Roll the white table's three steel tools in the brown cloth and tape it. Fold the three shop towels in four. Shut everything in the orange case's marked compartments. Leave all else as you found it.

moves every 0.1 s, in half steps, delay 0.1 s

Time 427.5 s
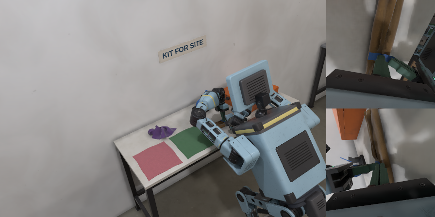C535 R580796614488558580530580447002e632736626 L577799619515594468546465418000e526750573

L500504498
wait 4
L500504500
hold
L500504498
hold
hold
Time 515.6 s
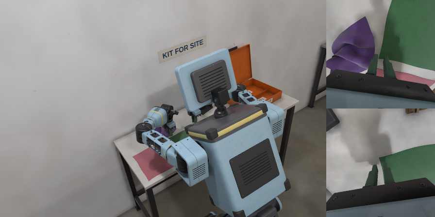C535 R524797621500600500548500413017e599733606 L476798593500600500553500415016e446730524

hold
hold
R502510500 L498510500
R502522498 L496522497
R502528498 L496530497
R502524498 L496526499
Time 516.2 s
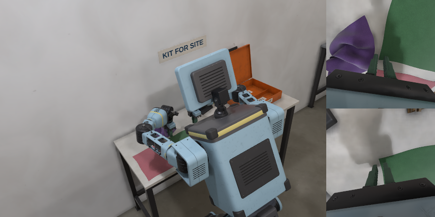C535 R524800621500600500548500413017e599734606 L476800593500600500553500415016e446731524

R500516498 L498514500
hold
R500500500 L500500500
hold
hold
hold
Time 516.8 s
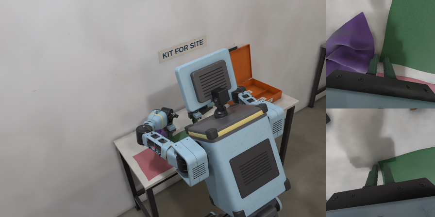C535 R524803621500600500548500413017e599736606 L475804593500600500553500415016e446733524

R500500500 L500502500
R500504500 L500504500
R500506500 L500506500
R500506500 L500506500
R500506500 L500506498
hold
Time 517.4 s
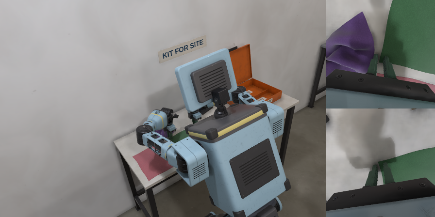C535 R524804621500600500548500412017e599737606 L475804593500600501553501415016e446734524

R500508498500500500496 L500506498498500500497
L502506498
R503506496500500500487 L503506496500500500487
R503506492 L503506494
R505506495 L501506492
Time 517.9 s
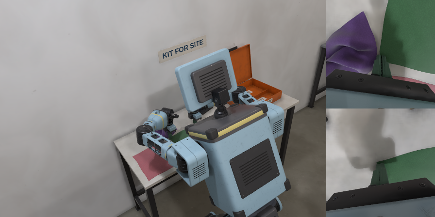C535 R524804620500600500548500412000e599737606 L476804592500600500553500415000e446734524

R505506495 L503506494
L503506496
hold
L500506498
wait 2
R505500497498500498514 L503500496498500500514
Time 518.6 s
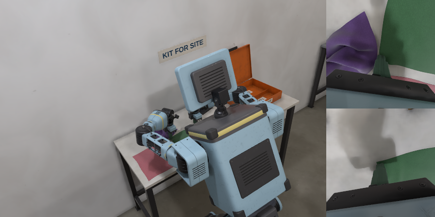C535 R525804619500600501548501413000e600737606 L476804591500600501553501415000e445733523

R507492495498500498528 L503494492498500500528
R509492493 L505492491
R507496491 L505494491
R505504493 L505502493
R500508498 L500508498
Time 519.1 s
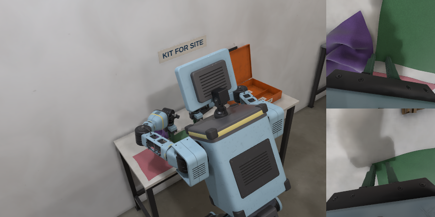C535 R526803618500600500548500413028e601736607 L477803589500600500553500415028e445733523

R500506500
hold
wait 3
R500504500 L500504500
R500506500 L500506500
R500508500 L500508500
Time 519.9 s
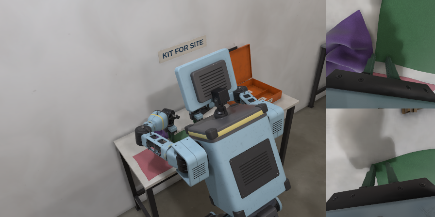C535 R527804618500600500548500413028e601737606 L477804589500600500553500415028e445733523

hold
hold
R500510500498500500495 L500508500498500500495
R500508498 L502508498
R503508496498500500497 L503508496500500500497
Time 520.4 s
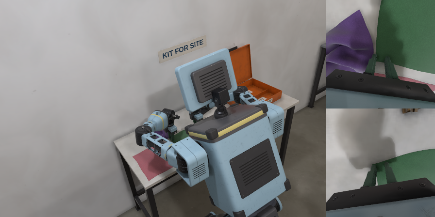C535 R526804618500600500548500412023e601737606 L477804589500600500553500415023e445733523

R503508494 L503508494
R503508494500500498495 L503508494498500500495
R505508495 L503508494
R505508495498500500496 L501506494498500500496
L501508494
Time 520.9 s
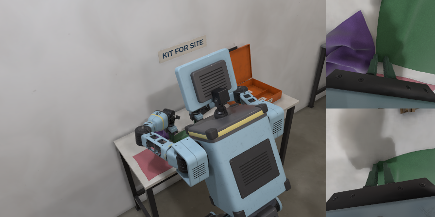C535 R527804617500600500549500413013e602737607 L478804589500600500553500415012e444733522

R505508495498500500494 L503508494500500500494
R505508493500500498494 L503508492500500500494
R507508493500500498495 L503508492498502500495
R507508493 L503508492
hold
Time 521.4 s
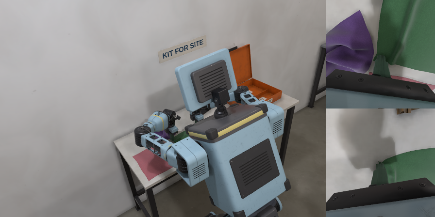C535 R528804615500600500549500413000e603737607 L479804587500600500553500415000e444733522

L501506496
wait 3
R502508500 L498508500500500502500
R499506506 L495506505500498502500
R497506510 L493506509
R494506513 L490506513
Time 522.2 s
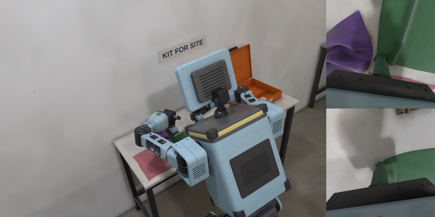C535 R527804615500600500549500413000e602737607 L479804587500600500553500415000e444733522

R494506513498500500500 L490504511
R496506512 L493504509
hold
hold
hold
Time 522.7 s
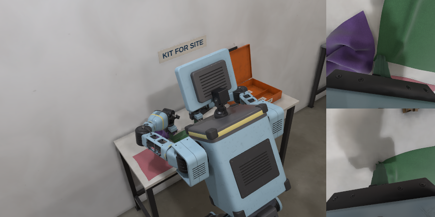C535 R526804618500600499549499413000e601737606 L477804590500600500553500415000e445733523

hold
R507484493502498498514 L505484491500502500514
R517466482502496498525 L514464478500504500525
R521458469502496500500 L521458467500504500500
R526466460500498500520 L527466458500502500517
R527478456 L528478452
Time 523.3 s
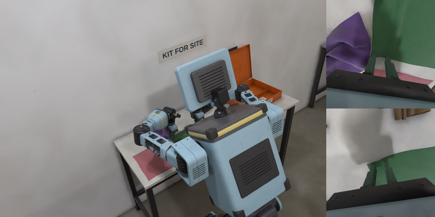C535 R530797613500600501551500414032e607733607 L481798584500600500551500414032e442729520

R530488452500500500508 L530486450500500500509
R530498450 L530496450
R528502452500500500505 L528504452500502500504
R523508457 L523510457
R520510465 L520510463
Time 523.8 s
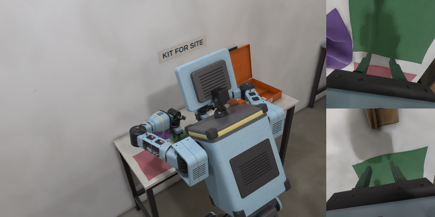C535 R537795601500600501551501414051e613733607 L488796572500600500551500414051e438728516

R514508476 L516508474
R508506487 L508506485
R503504494
L500502498
R500500498
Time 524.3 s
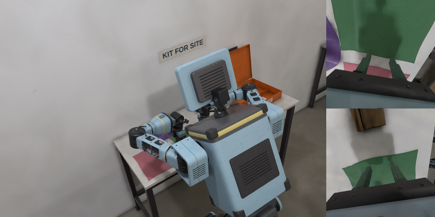C535 R540797596500600501551501414051e615734607 L492797566500600500551500414051e437729515

hold
R500502500
R499510508500498500500 L504508503500498500500
R498518514500496500500 L505518505500496500500e509502509
R498522516498496500500 L505524507500496500500
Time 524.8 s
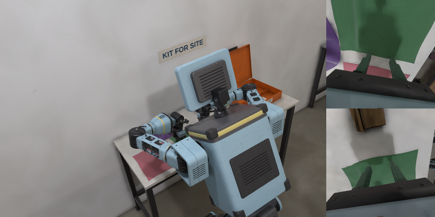C535 R540798596500600501551501414051e615734607 L492798566500600500551500414051e437730515

R498520514500496500500 L503520507500496500500
R499516508 L504518503
R499512504 L502514500
R500512500 L500512500
R500512500 L500510502
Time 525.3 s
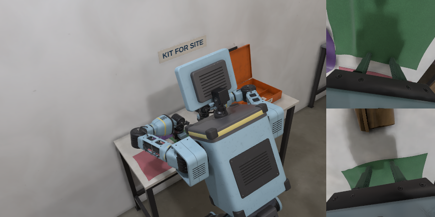C535 R539802599500600501554500416051e615736607 L493803567500600500553500415051e439732517

R500508500 L500506502
hold
hold
L500502500
R500504500 L500504500
hold
R500506500 L500506500
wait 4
R500506500498500500496 L500506500500500500497
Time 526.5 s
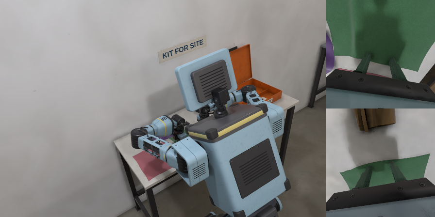C535 R539804599500600501554501416051e615737607 L493804568500600500553500415051e439733517

hold
R500506500500500500500
hold
R500506500500500500495 L498506500502500500494
hold
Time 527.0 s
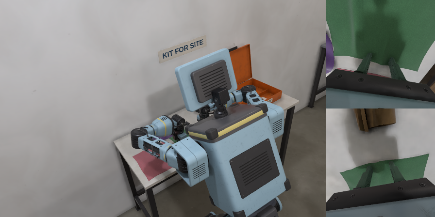C535 R539804599500600501554501416042e615737607 L493804568500600500553500415042e439733517

hold
hold
R500506500498500500496 L498506500500500500496
hold
R500506500500500500495 L498506502500500502496
hold
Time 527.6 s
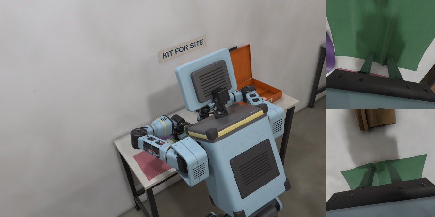C535 R539804599500600500554500416034e615737607 L493804567500600500553500415034e439733517

R502506500500500500496 L500508500500500500495
L500506500
R500506500498500500495 L498506500500500500496
hold
R500508500500500498496 L498506500500500500495
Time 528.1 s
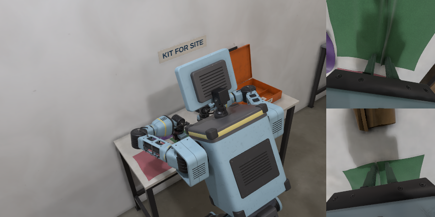C535 R539804599500600500554500416025e615737607 L493804568500600500553500415025e439733517

hold
R502506500500500500495 L500506502500500500496
hold
R500506500498500500496 L500508500500500500495
hold
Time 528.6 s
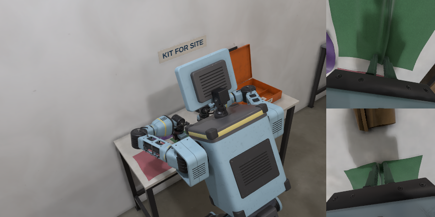C535 R539804599500600501554501416013e615737607 L493804568500600500553500415013e439733517

R500506500500500500494 L498506500500500500494
R500508500500500500494 L498506500500500500494
R502506500500500500495
hold
hold
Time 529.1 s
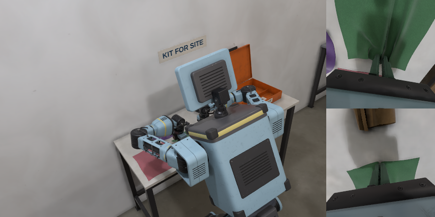C535 R539804599500600501554501416003e615737607 L493804568500600500553500415009e439733517

hold
hold
R502508502
L498508500
hold
R502506500
hold
L498506500
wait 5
R502508502 L498508500
hold
hold
R502506500
L498506500
hold
hold
hold
hold
L498508500
R502508502
hold
L498506500
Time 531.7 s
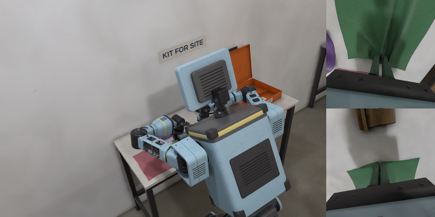C535 R539804599500600501554501416003e615737607 L493804568500600500553500415009e439733517

R502506500
L498508500
hold
hold
L498506500
R502508502
hold
R502506500
L498508500
hold
hold
hold
R502508502 L498506500
hold
hold
R502506500
L498508500
hold
hold
L498506500
R502508502
hold
L498508500
R502506500
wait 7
R502502502498500498500 L498502500
R502496502 L498498500
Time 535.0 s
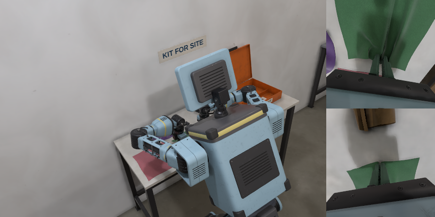C535 R539804599500600501554501416003e615738607 L493804568500600500553500415009e439733517

R500488502 L498490500
R500478502 L498480500500498502500
R500466502 L498466502
R499456504498500500500 L497456504500500500495
R497448506 L497446506
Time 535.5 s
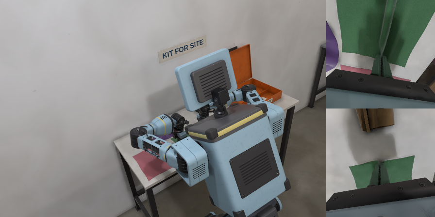C535 R539799599501600500554500416003e615735607 L492800568499600500554500416004e439730517

R495442509 L497442508
R492440511 L494440511
R490438515 L490438515
R487442518 L487442516
R486446522 L487444520
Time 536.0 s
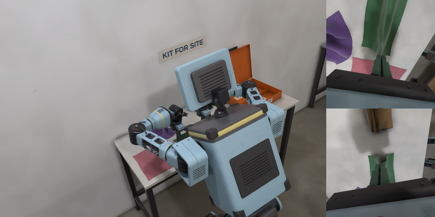C535 R538784602501600499554499416003e614728608 L491784570500600500554500416002e438723516

R484452524 L486454524
R484460526 L486460526498500502500
R484470526 L486470524
R486478522 L486476522
R492484515502500500500 L489486517
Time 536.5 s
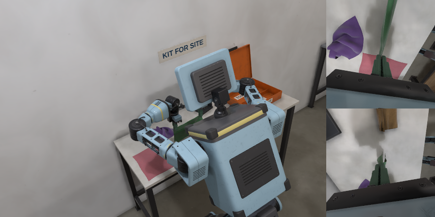C535 R533771609501600499554499416003e609722608 L487772577499600499554500416002e441717518

R495490509 L493492509
L497496504
hold
hold
hold
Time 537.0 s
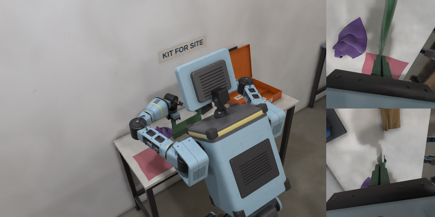C535 R532769610501600500554499416003e608722607 L485770579499600499554500416002e441716518

hold
hold
hold
hold
hold
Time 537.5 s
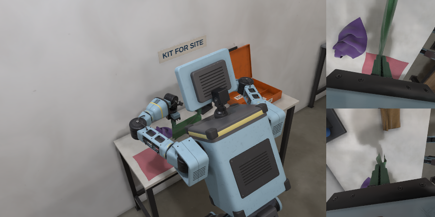C535 R532769610501600500554499416003e608722607 L485770579499600499554500416002e441716518

hold
hold
hold
hold
hold
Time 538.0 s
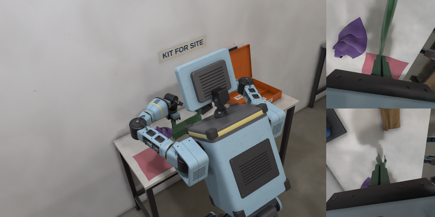C535 R532769610501600500554499416003e608722607 L485770579499600499554500416002e441716518

hold
hold
hold
hold
hold
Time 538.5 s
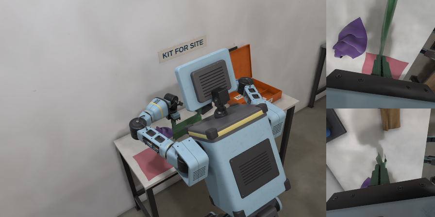C535 R532769610501600500554499416003e608722607 L485770579499600499554500416002e441716518

L500502500
R500508502 L500508500502500500500
R500516502504500503500e506500501 L498514500504500501500e497500495
R502520498506500503500 L498518498506500503500
R503516496505500505500 L503518496508500503500
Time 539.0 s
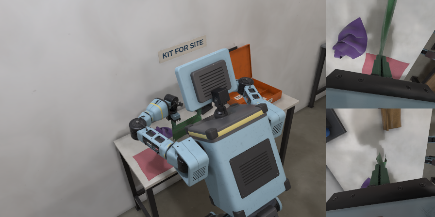C535 R532771611500600501554500416003e609722608 L485772579499600501554501416002e440717518

R507518493505500505500 L505518493507500505500
R510520489507500505500 L508520487507500505500
R513520484509500505500 L509520481509500505500
R514518478509500505500 L512518477509500505500
R516520474511500506500 L514518474509500505500
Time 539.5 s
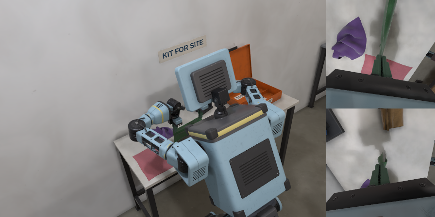C535 R534777607495600508553510416003e615725608 L487777576494599509553511416002e438718515

R518520472511500506500 L516522472511500508500
R521522471511500506500 L516524472511500508500
R521524471511500506500 L519524470511500508500
R521528469511500508500 L519526469513498508500
R521530469511500508500 L519528469513500508500
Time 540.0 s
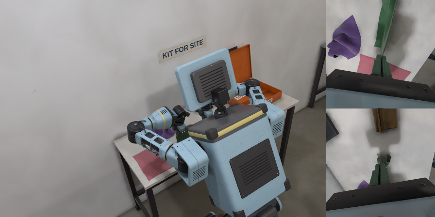C535 R539783600489598518553521418003e621728607 L492783568488597518552522418002e437720515

R521532469513500508500 L519530469513500506500
R519532470513500506500 L517532470511500506500e507510507
R519532470511502506500 L517532470511500508500
R518532474511500506500 L516530472511500508500
R516532474509500505500 L516532474509500505500
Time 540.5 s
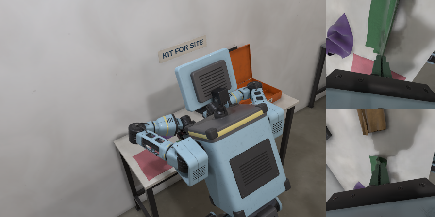C535 R544791591482594529550534420003e625733606 L497792560481594529550535421002e439724517

R516528476509500505500 L516530476509500505500
R513526480509500505500e504516499 L514528478509500505500
R513526482509500505500 L511524481509500505500
R511522483507500505500 L508520485507498505500
R508516487506500503500 L508516487506500503500
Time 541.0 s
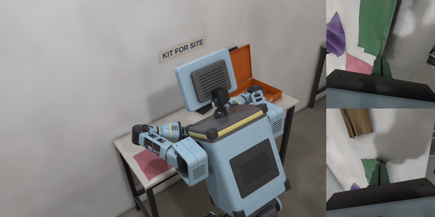C535 R548798586477591536549542423003e626738606 L501799554477590536549543424002e441729520

R507512493 L505512491504500503500
R505508495502500500500 L503508494
L503504496
hold
R500500500
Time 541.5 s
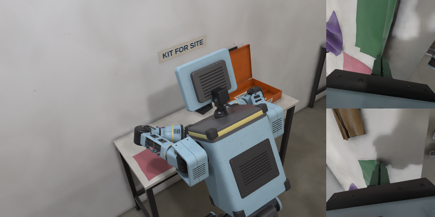C535 R549801584476589538548545425003e626741605 L502801552475589539548546425002e443732521

hold
R500500500500500500515 L500500500500500500514
R500502500500500500507 L500502500500500500507
hold
hold
R500500500502500500497
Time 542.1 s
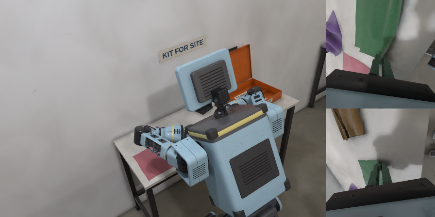C535 R549801584476589538548545425009e626741605 L502802552475589538548546425009e443732521

hold
R500500500500500500506
hold
hold
hold
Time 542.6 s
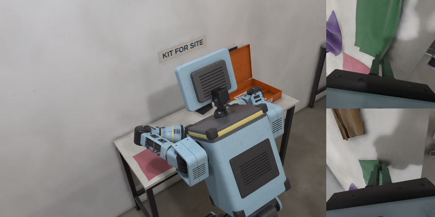C535 R549801584476589538548545425009e626741605 L502802552475589539548546425009e443732521

R500500500500500500509 L500500500500500500508
hold
hold
hold
R500502500500500500508 L500502500500500500509
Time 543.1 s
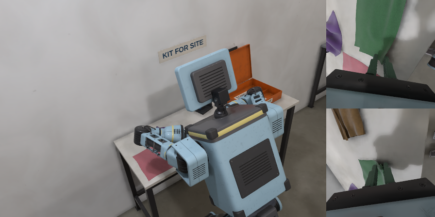C535 R549801584476589538548545425018e626741605 L502802552475589539548546425017e443732521

hold
hold
hold
R503482496500500500505 L500490498
R503466492500500500508 L501482496500500502504
R501460492498498498500 L501478496
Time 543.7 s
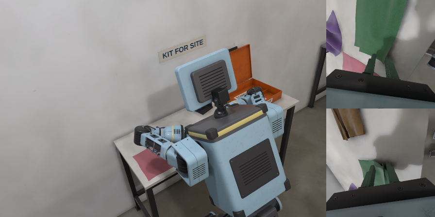C535 R550800584476589538548545425031e626740605 L502801552475589538548546425026e443732521

R497462495497494495503 L501478496500500500503
R492468497495488491500 L496476497e493478495
R488472498494484487503 L494476501498500498500e493474493
R484478500490480484500 L490476502496500497500
R482482501489478482503e477470505 L485476504494500497505
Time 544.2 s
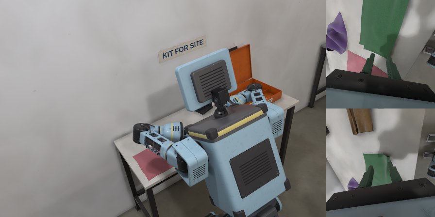C535 R548791582479592534556540428040e624734607 L502795551475589538548545425033e442727521

R481480503489476482500e473468502 L479476507494500497500
R482480501489476482503 L474476510492500497503
R482480501489476480500 L470476512491500495500
R482480501489476480503 L468474513491500495504
R482480501489476482500 L463476515489500494500
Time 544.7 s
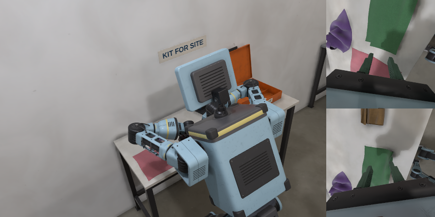C535 R543785583490597521576521439046e617726607 L496788553479592533550539422041e437721514

R482480501489476482503 L461476516489500492500
R481482503491476482500 L459474516489500494500
R479484503492474485500 L459474514489500494505
R480488501493472491500 L461476514489500494500
R478490499495470493500 L461478514489500494500
